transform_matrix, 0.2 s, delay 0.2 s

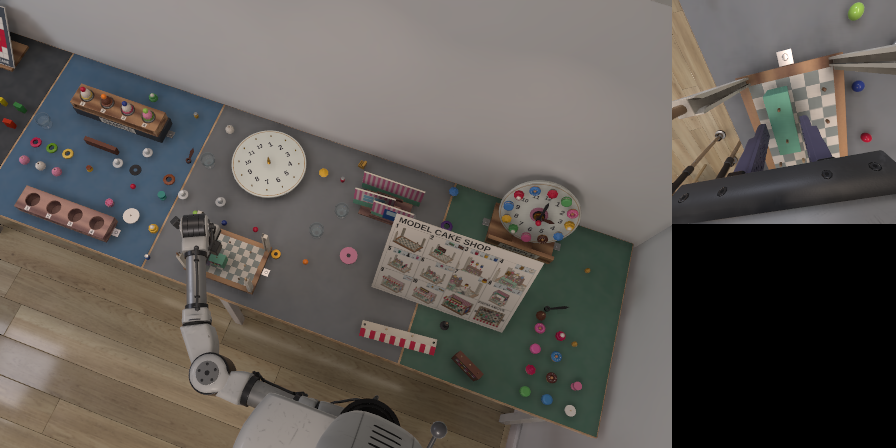R 552 551 65, 1 1 -100, 100 0 1, 41. Base. Camera 189 92 1643, 34 9 -94, 35 -94 3
matrix: -0.005 1.000 0.005 0.552 1.000 0.005 0.012 0.551 0.012 0.005 -1.000 0.065; gripper: 0.041
base: 0.000 0.000 0.000

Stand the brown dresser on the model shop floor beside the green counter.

matrix: -0.164 0.986 0.004 0.554 0.986 0.164 0.025 0.506 0.024 0.008 -1.000 0.134; gripper: 0.037
